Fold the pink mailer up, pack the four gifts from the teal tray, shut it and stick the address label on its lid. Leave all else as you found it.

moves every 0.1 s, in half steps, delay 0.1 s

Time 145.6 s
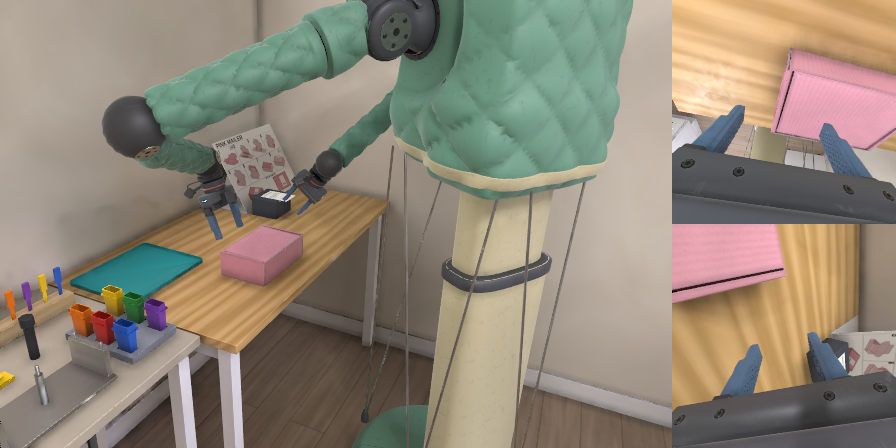C524 R467672676441576527431435532052e586566726 L427668606530594486543500590088e408565500

R493526613515500536496e571562492 L504462404503500509497
R496520613515498533500e567560488 L501458407504500507500
R500516615515500533496e565560484 L500458405506500509495
R504512619514500531500e562558481 L500462405507500513500
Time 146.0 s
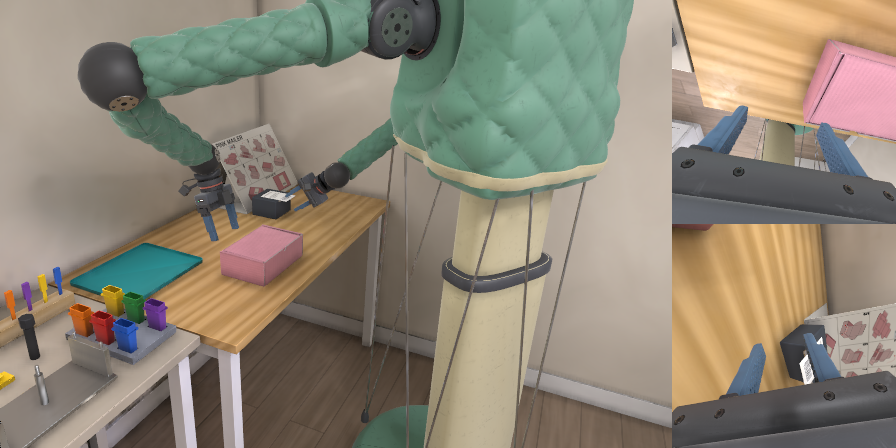C524 R465677697427560532445420525048e602577725 L427661589525596488543500590085e405540489

R509508615512500530496e557558478 L501468415507500516500
R514506615512500527500e554556475 L501478446506500511500
R519506608512500524500e544554474
R515502572507500516500
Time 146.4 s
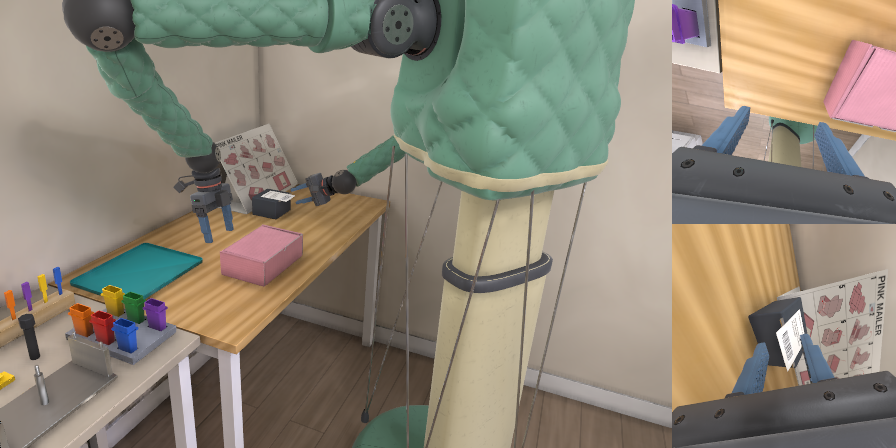C524 R467680723416539537464408516040e615588722 L427655572516599493543500590080e405514485

hold
hold
L503498497
hold
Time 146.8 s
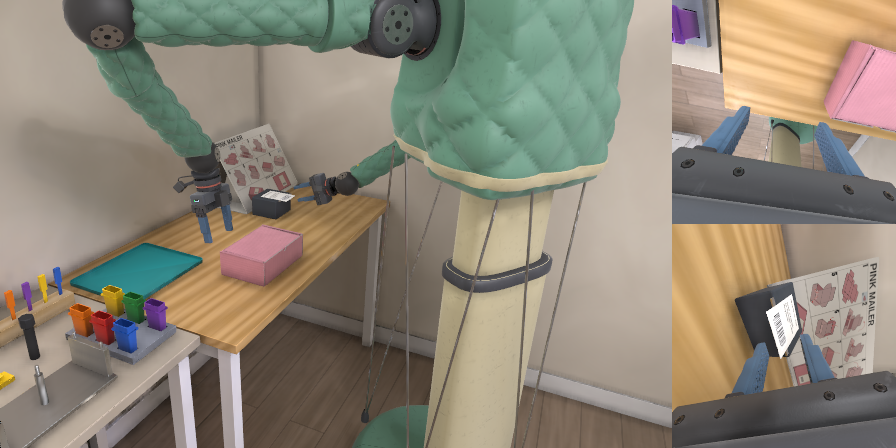C524 R468681730414534538469406514040e620591720 L426655573516598493543500590080e405514485

R503496500
hold
hold
L504496499
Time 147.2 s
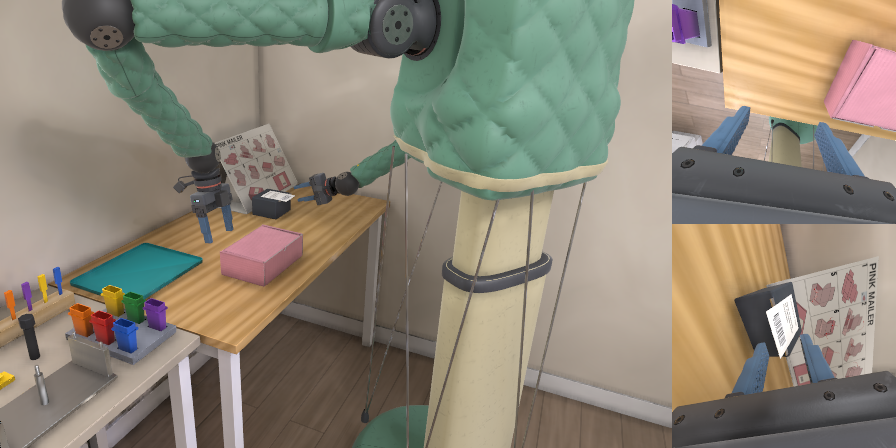C524 R468680730414534538469406514040e620591720 L427655572516598493543500590080e405514485

hold
hold
hold
R484506507
R466516514
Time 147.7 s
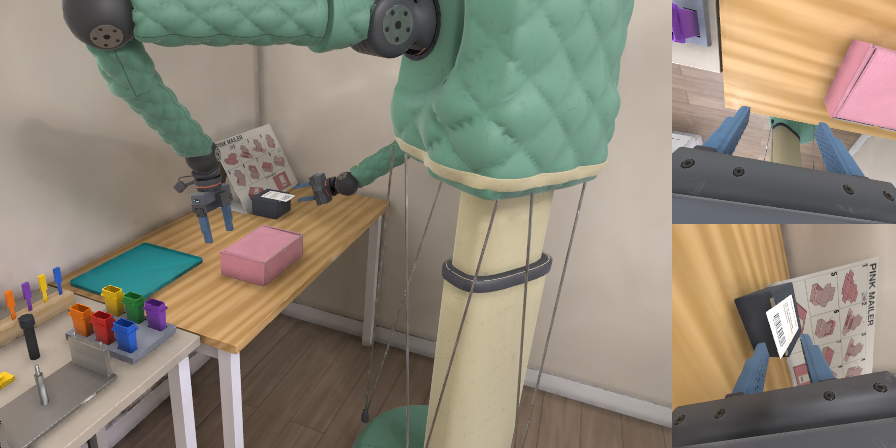C524 R467681730414534538469406514040e620591720 L427655572516598493543500590080e405514485

R456520515
R460520517500498500500
R477512508
R494502503
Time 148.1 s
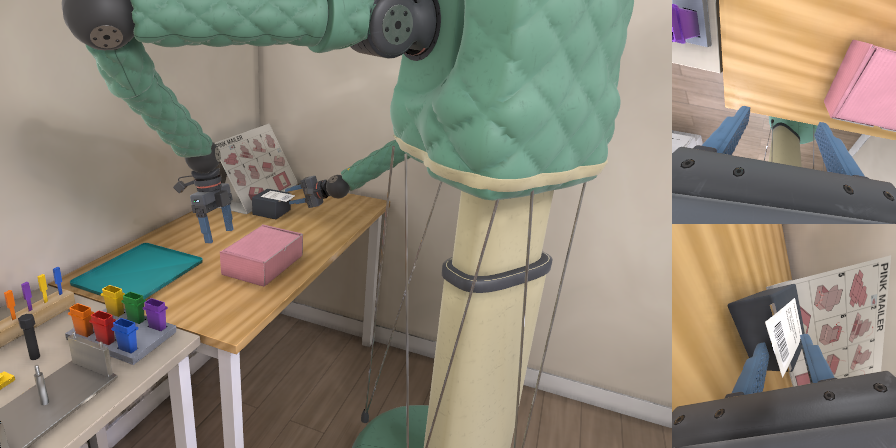C524 R459685733414534537469406514040e612595717 L427655572516598493543500590080e405514485

L504496499
R504494499500500500460
R503496500
hold
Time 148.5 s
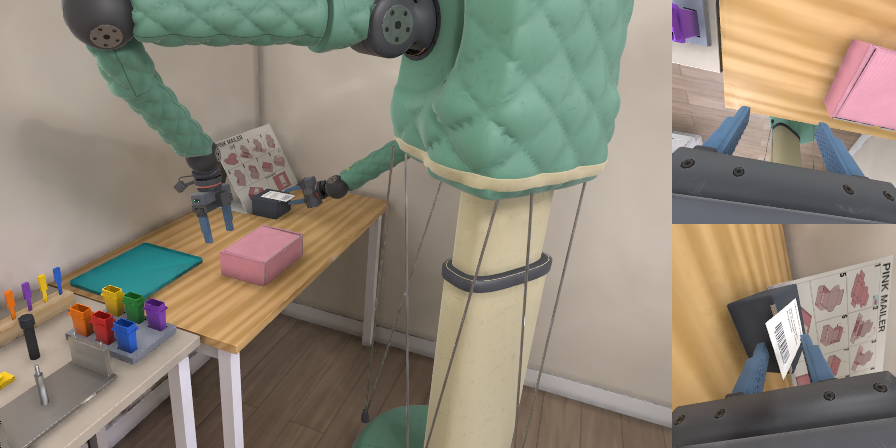C524 R458685733414534537469406514040e611596716 L427655572516598493543500590080e405514485

hold
hold
hold
R503498497
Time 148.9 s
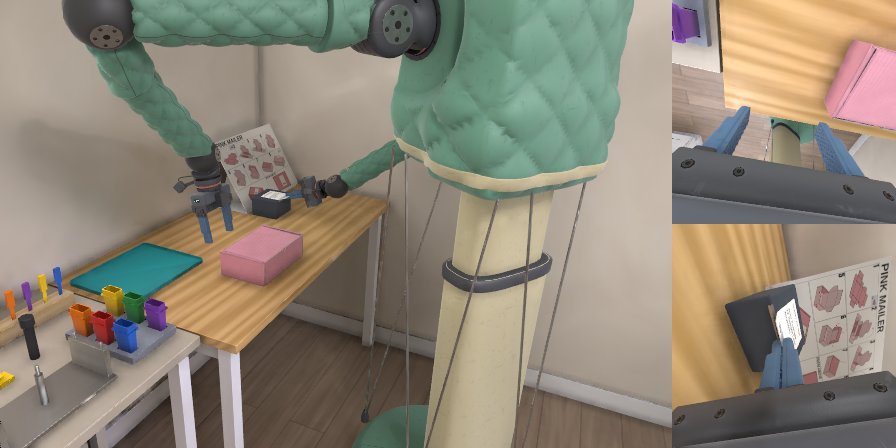C524 R458685733413534537469406513000e611595716 L427655572516598493543500590080e405514485

R501480499e487486507
R497458500500500500500e486472517
R494442503
R494436503
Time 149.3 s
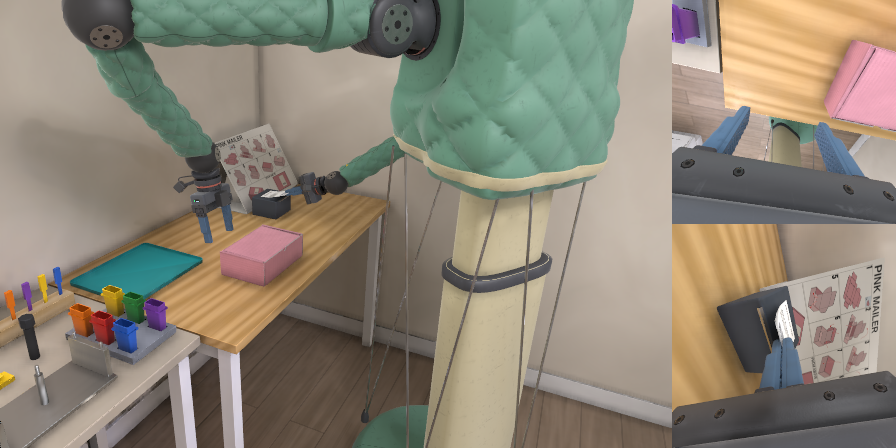C524 R457680734414534537469406513000e611593718 L427655572516598493543500590080e405514485

R499420501e494450531
R497404494e494436537
R489418460499500499500
R480452419497500494500
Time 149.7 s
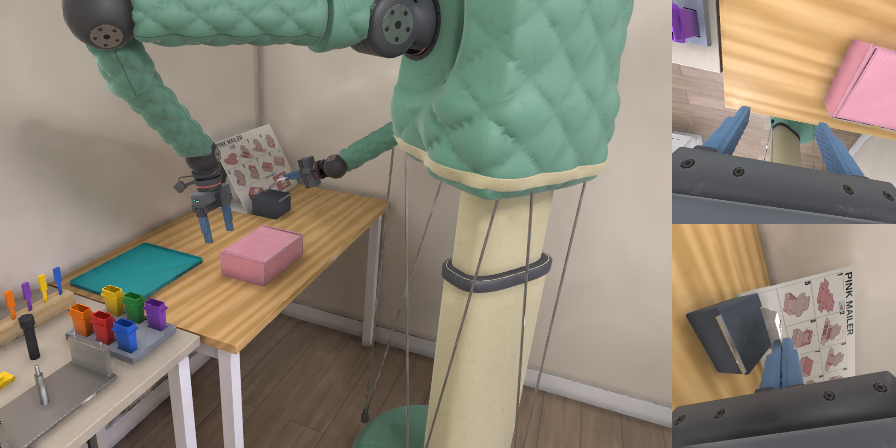C524 R456666734414534537469406513000e612582725 L427655572516598493543500590080e405514485

R477470397497500494500
R481476395497502494500e448488495
R491482391497502494500e449492494
R495484390499500493500e451498490
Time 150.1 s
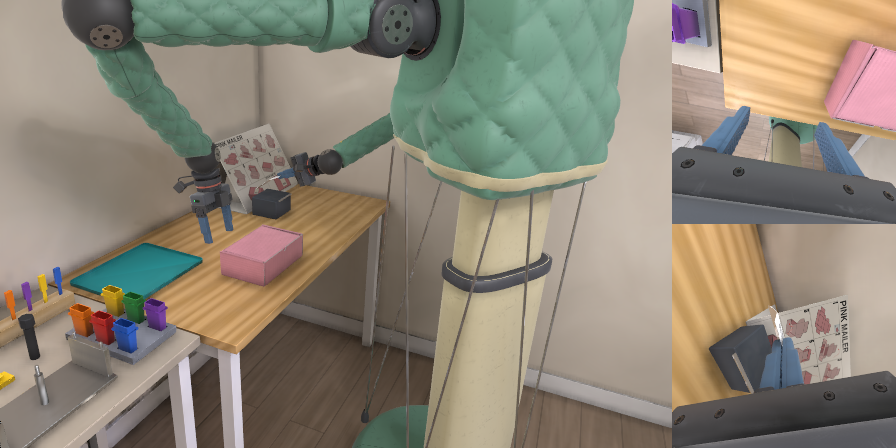C524 R452658713415538537465408516000e606577726 L426655572516598493543500590080e405514485

R501492390497500491500e456508484
R505496391496502493500e456512481
R507500387496502493500e452518477
R505500388496500493500e452522474
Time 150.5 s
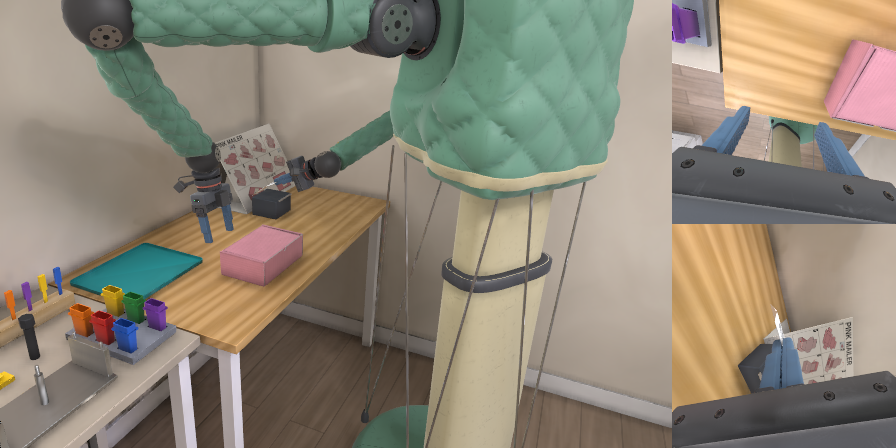C524 R452657690418544537460410518000e598577724 L427655572516598493543500590080e405514485

R504498390496500493500e449522471
R504500390497502491500e448524467
R501500390497502491500e444528463
R498500387496500493500e441528460
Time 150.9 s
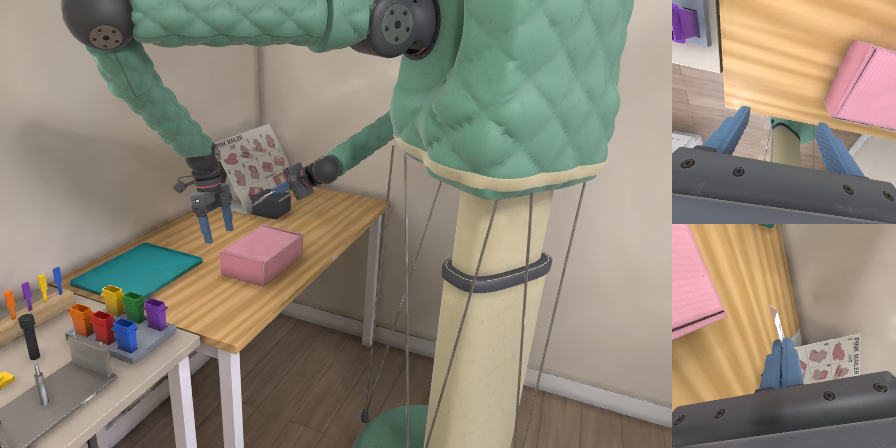C524 R452657667421549536456413521000e589582719 L427655572516598493543500590080e405514485

R497500388496500493500e440530456
R497500388497502491500e440530450
R498504390497502491500e438532446
R500508394496502493500e444532446
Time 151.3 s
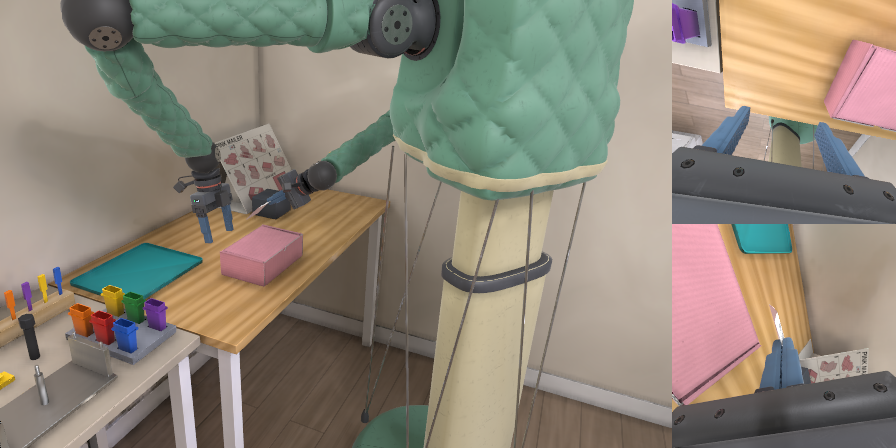C524 R451658647423554536452416523000e579588711 L427655572516598493543500590080e405514485

R501506435497500494500
R502500473
R504498501500500500500
hold
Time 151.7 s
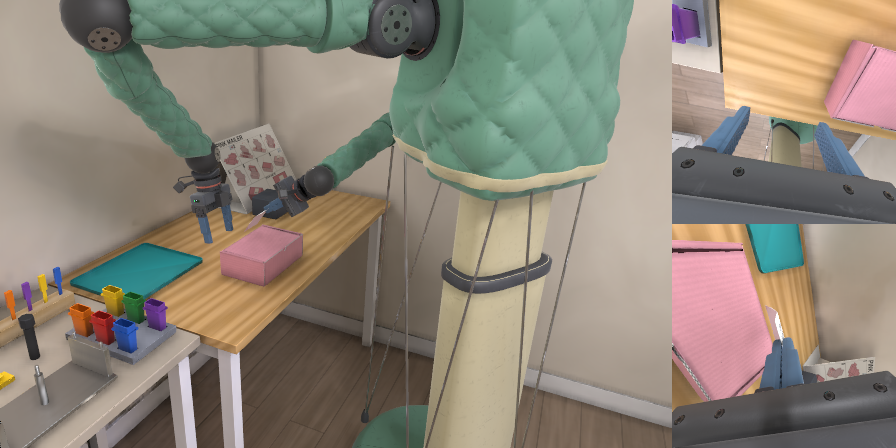C524 R451659633426557535448418524000e572592704 L426655572516598493543500590080e405514485

R503502500
R507528499
R511554497
R514548494
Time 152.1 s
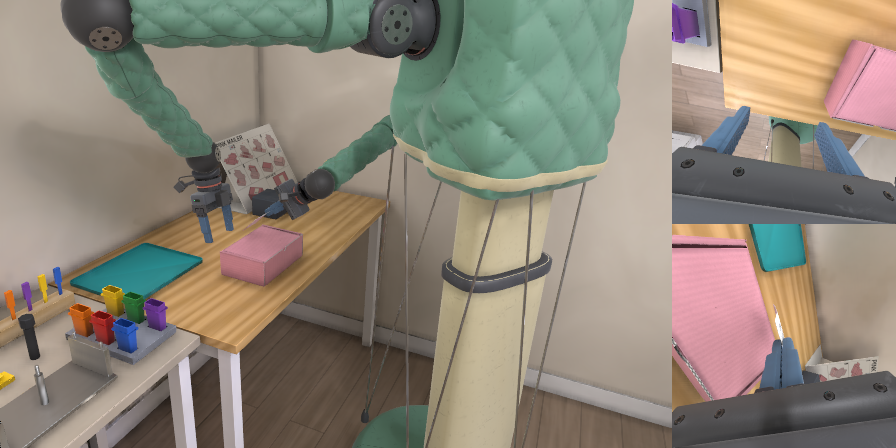C524 R452664633426557535448418525000e573593703 L427655572516598493543500590080e405514485

R514526494
R518518493e499508493
R521520493e499508493
R521526490e502514490
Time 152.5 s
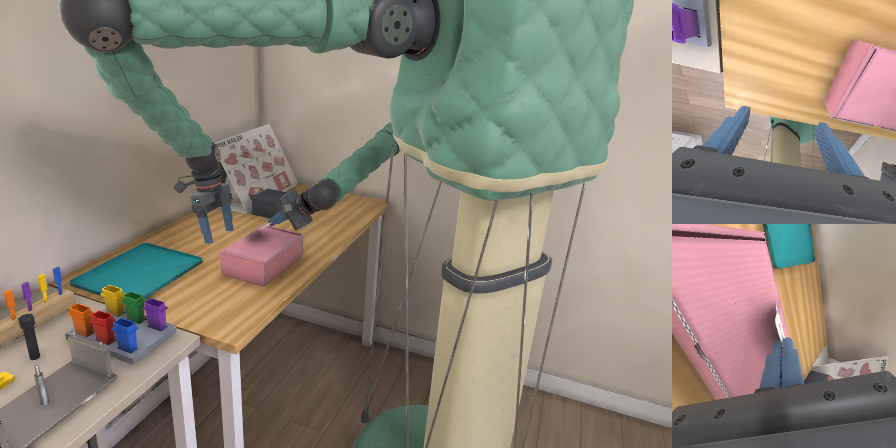C524 R454670632426557535448418525000e575598701 L427655572516598493543500590080e405514485

R518528490e503516486
R517532492
R514532494
R513528496
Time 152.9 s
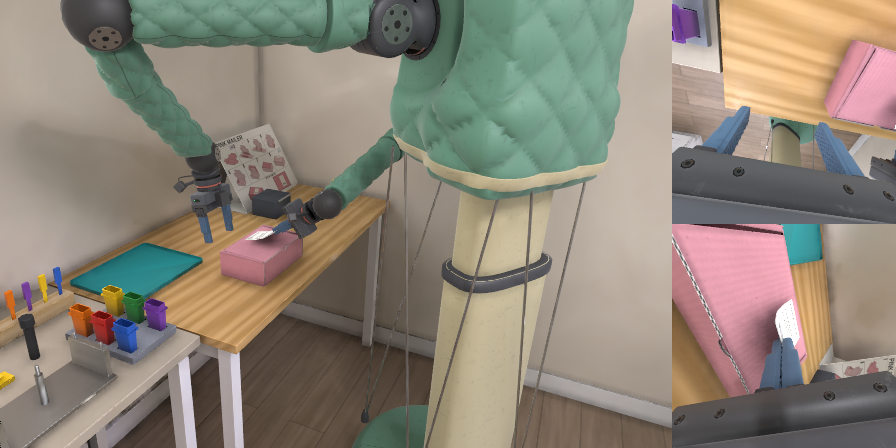C524 R458677630426557535448418524000e577601699 L427655572516598493543500590080e405514485

R509522497500500500514
hold
R503502500
hold
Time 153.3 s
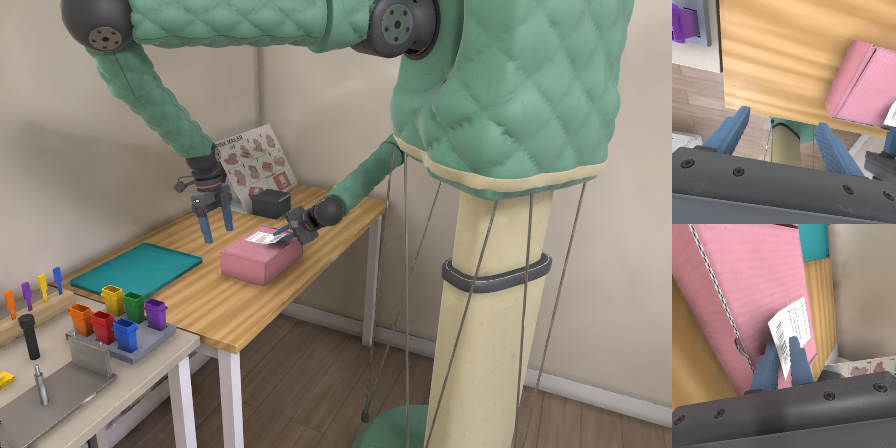C524 R459681630426557535448418524014e578603697 L427655572516598493543500590080e405514485

hold
hold
R516494493
R528492486e501502501
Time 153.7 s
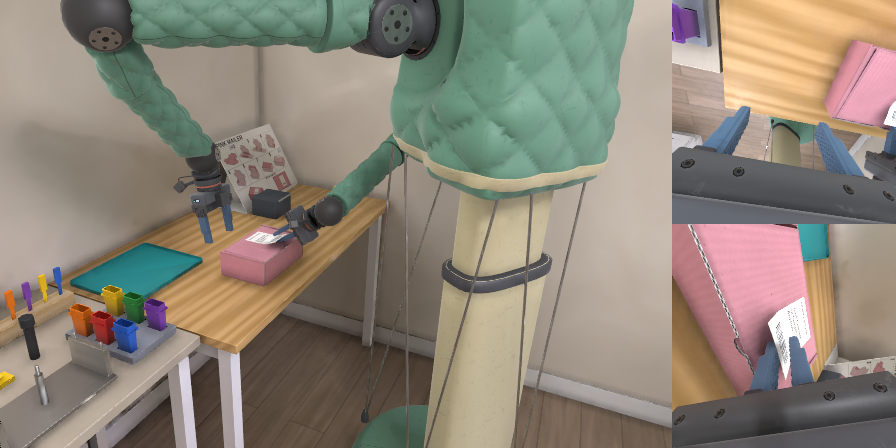C524 R459681630426557535448418524014e578603697 L427655572516598493543500590080e405514485

R540490481e506502503
R538484482499500499500
R527476488493500487500
R510470496489500474500
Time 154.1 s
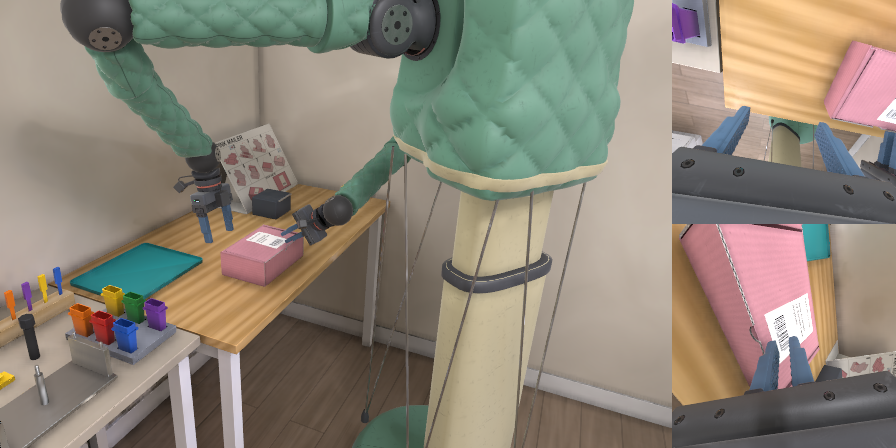C524 R465680627426558535448418525014e581604699 L427655572516598493543500590080e405514485

R497470500485500467500
R491474503483500466503
R489482506483500466500e459458512
R489488506485500467500e457458508
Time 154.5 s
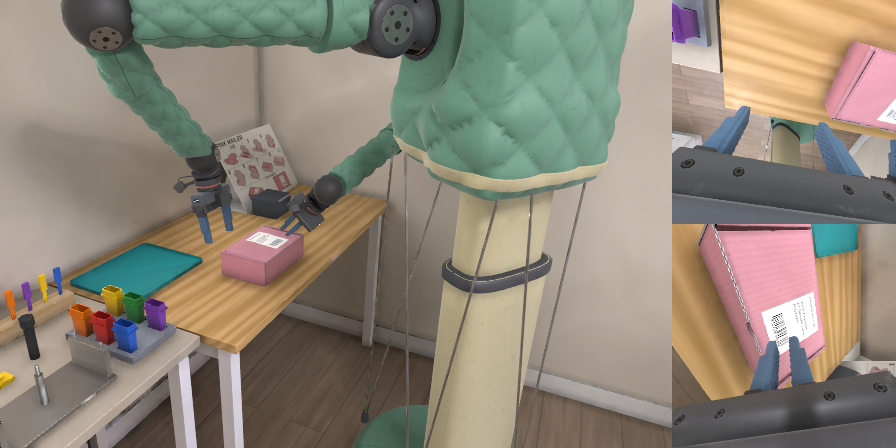C524 R465674627442576528431436533015e577597702 L426655572516598493543500590080e405514485

R484492507483500466500
R484500510483500466500
R483504508483500466500
R483510508483498466500
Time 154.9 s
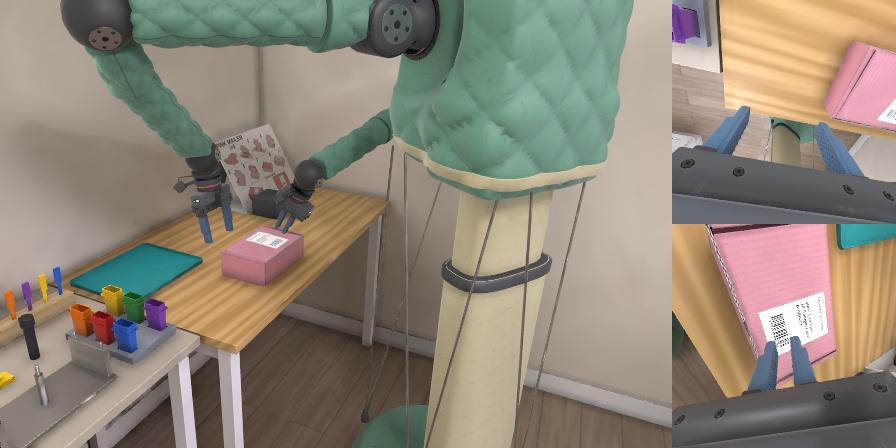C524 R461674629462591518418458539017e570590704 L427655572516598493543500590080e405514485

R484514510485500467500
R487518510485500467503
R490522507485500467500
R491526506485500470500
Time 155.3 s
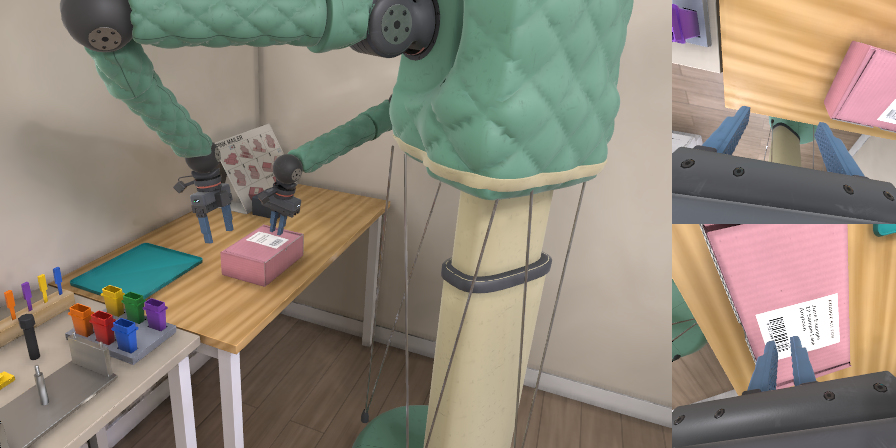C524 R458677630482598509411480542017e563587701 L427655572516598493543500590080e405514485

R497530503489500480500e472508471
R501530501
R503522500
R504516499
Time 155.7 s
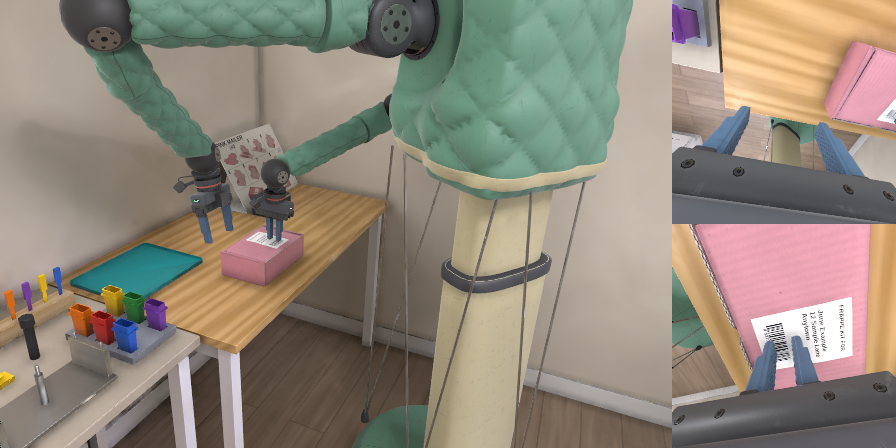C524 R456684631497600501410497543020e559588697 L427655572516598493543500590080e405514485

R503506500
R503500500
R503490500
R499480501
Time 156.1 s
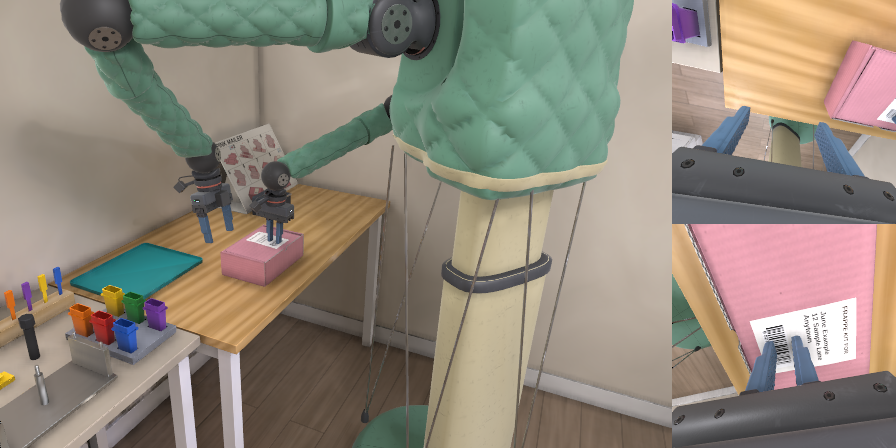C524 R457686631497600501410496543020e559590696 L427655572516598493543500590080e405514485

R477474511
R455476522
R442490529
R445506526
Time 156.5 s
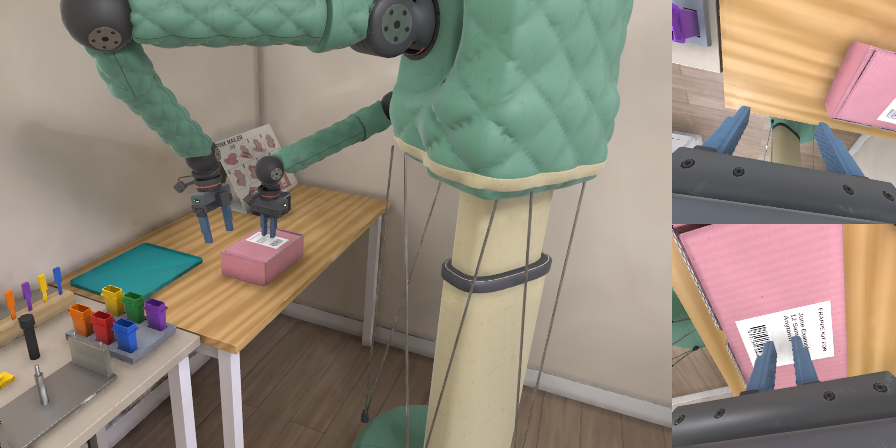C524 R450682635497600501410497543020e556588696 L427655572516598493543500590080e405514485

R467516515
R489518506
R501512501
R504498499
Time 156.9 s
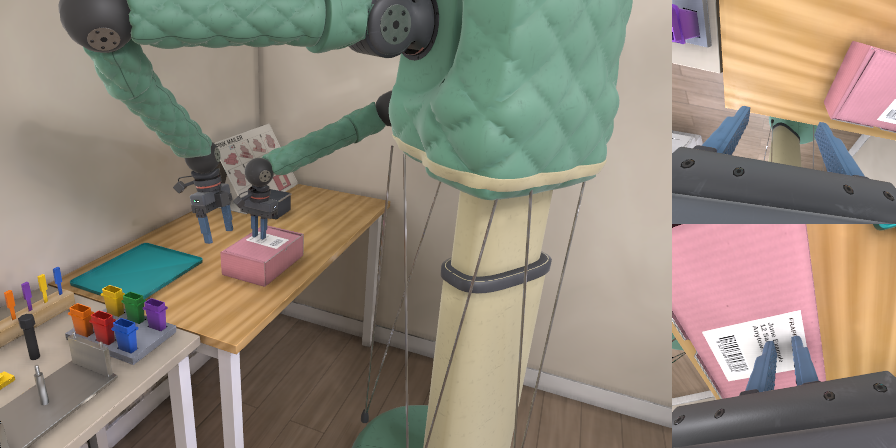C524 R444685638497600501410497543020e552588692 L426655572516598493543500590080e405514485

R504478499e487490498
R501460499
R500464500
R504484499
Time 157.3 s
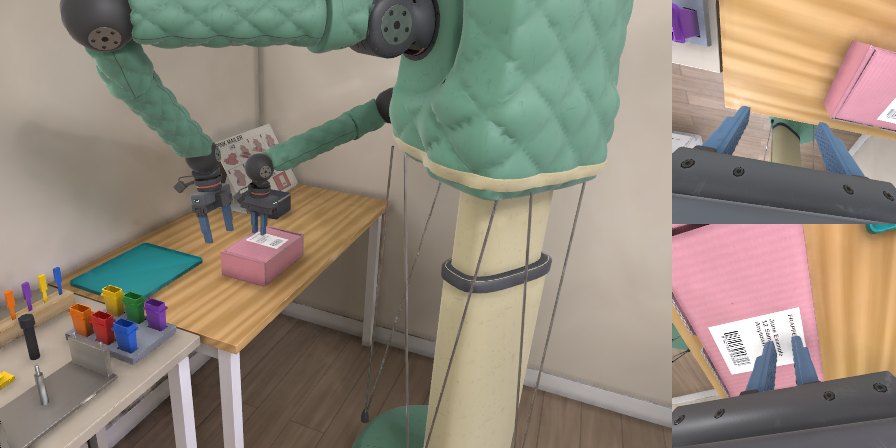C524 R444681638497600501410496543020e552586693 L427655572516598493543500590080e405514485

hold
hold
R510458496500500500519
R520420492500500500540
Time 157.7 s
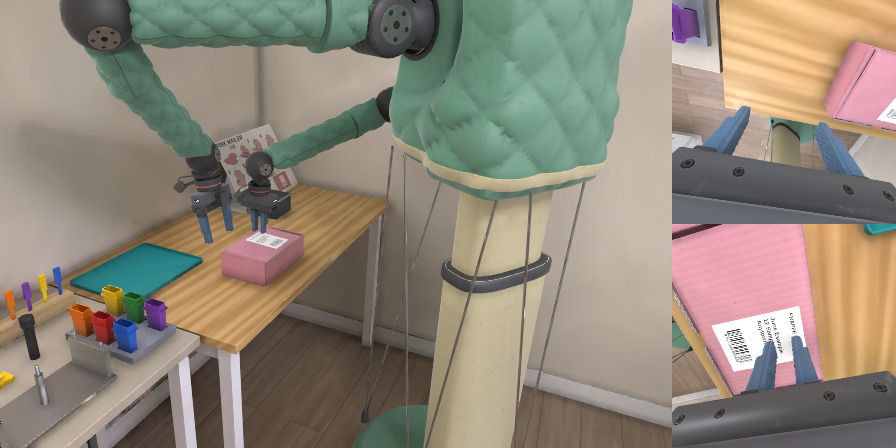C524 R444680638497600501410497543020e552585694 L427655572516598493543500590080e405514485

R524398490e500458531
R527402490500500500540e497458528
R524396488500500500523e497456525
R523406489e497462520
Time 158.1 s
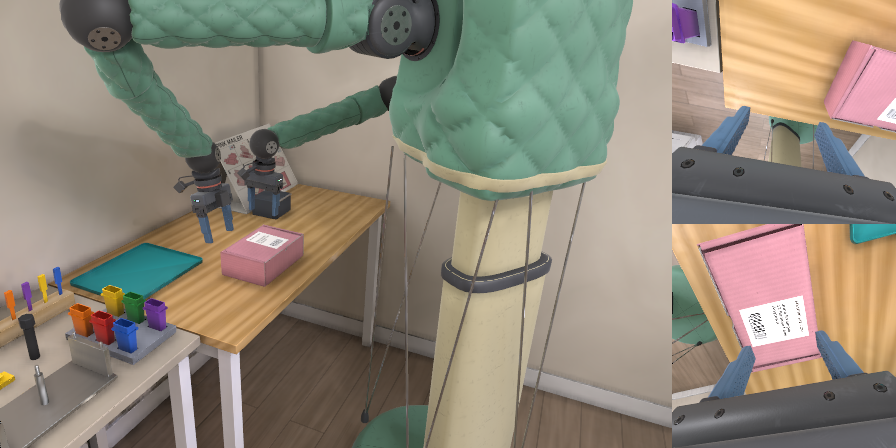C524 R448663636496600501410496543075e554578701 L427655572516598493543500590080e405514485

R516440493
R509476497
hold
hold
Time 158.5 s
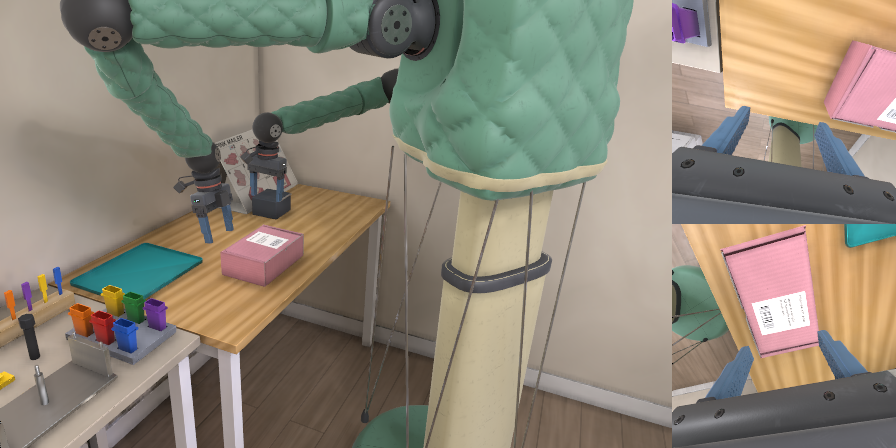C524 R451650634497600501410496543080e555572705 L427655572516598493543500590080e405514485

hold
hold
hold
hold
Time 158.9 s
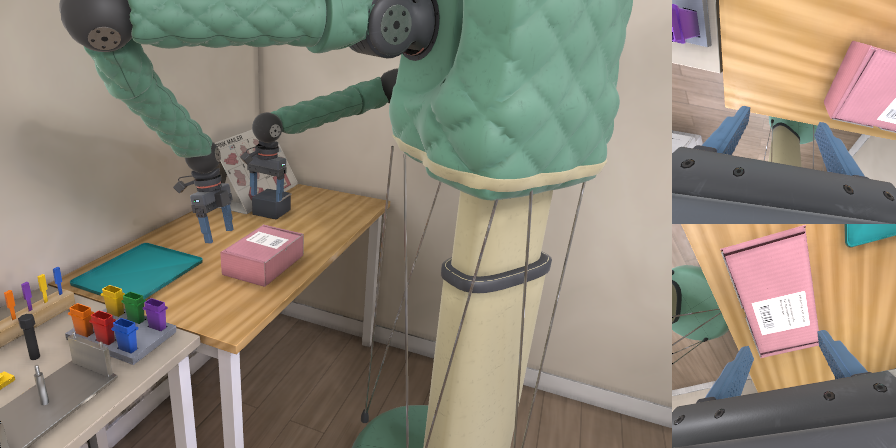C524 R450650635497600501410496543080e555572705 L427655572516598493543500590080e405514485

hold
hold
hold
hold
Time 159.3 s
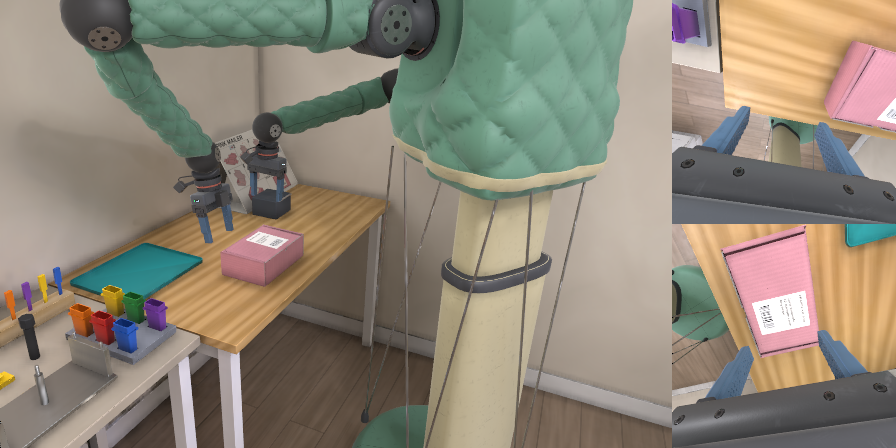C524 R451650635497600501410496543080e555572705 L427655572516598493543500590080e405514485

done
